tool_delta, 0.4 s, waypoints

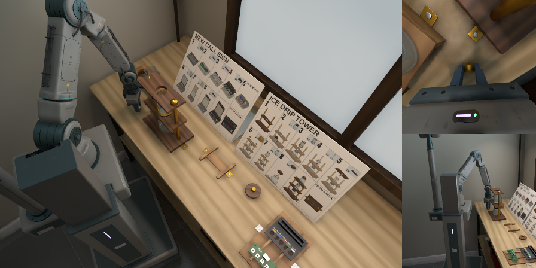R -303 1080 840, 1 100 0, -2 0 -100, 26. Base. Camera 1095, -1 84 54, 100 1 0

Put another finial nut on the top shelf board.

R499500492500499501494 B499500500
